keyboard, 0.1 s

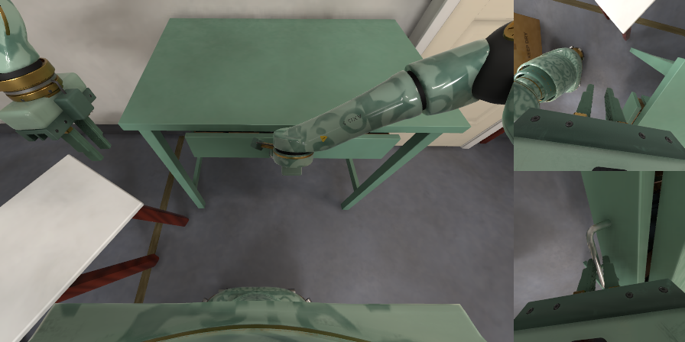R 100 485 328, 14 87 47, 1 -48 88, 14. L -306 305 225, 7 99 -14, 0 14 99, 21. Base. Head 0 60. Camera 1185, 0 87 50, 100 0 0

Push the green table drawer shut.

R> w2 x1
